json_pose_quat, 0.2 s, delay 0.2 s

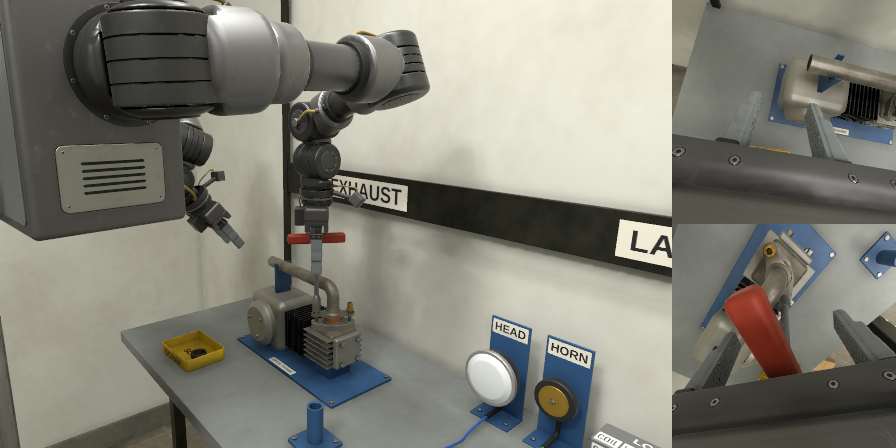R 498 -40 265, 0 0 -100, -71 -71 0, 100. L 465 217 267, 63 -7 -77, -11 -99 0, 48. Camera -176 -733 561, 71 67 -22, 69 -72 1
{"right": {"position": [0.498, -0.040, 0.265], "rotation": [0.001, -0.924, 0.383, -0.002], "gripper": 0.100}, "left": {"position": [0.465, 0.217, 0.267], "rotation": [0.017, 0.940, -0.053, 0.338], "gripper": 0.048}}

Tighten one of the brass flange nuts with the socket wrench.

{"right": {"position": [0.500, -0.036, 0.270], "rotation": [0.011, -0.924, 0.382, -0.010], "gripper": 0.110}}
